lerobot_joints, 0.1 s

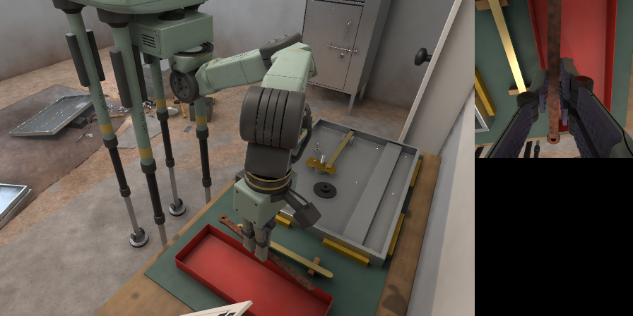R joints -1 115 93 68 65 97 -62, 717 -343 915, -1 1 -100, -9 -100 0, 11. Torso joints 533. Base. Camera 882 -623 1346, -48 63 -61, 79 62 1
{"j1.pos": -1.2, "j2.pos": 115.5, "j3.pos": 93.2, "j4.pos": 67.6, "j5.pos": 64.7, "j6.pos": 97.3, "j7.pos": -61.8, "grip.pos": 9, "t1.pos": 532.8, "forward.pos": 0.0, "left.pos": 0.0, "turn_left.pos": 0.0}

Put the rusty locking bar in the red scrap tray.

{"j1.pos": 2.9, "j2.pos": 114.1, "j3.pos": 95.9, "j4.pos": 64.3, "j5.pos": 65.9, "j6.pos": 95.5, "j7.pos": -69.2, "grip.pos": 0, "t1.pos": 532.8, "forward.pos": -0.1, "left.pos": 0.1, "turn_left.pos": 0.0}
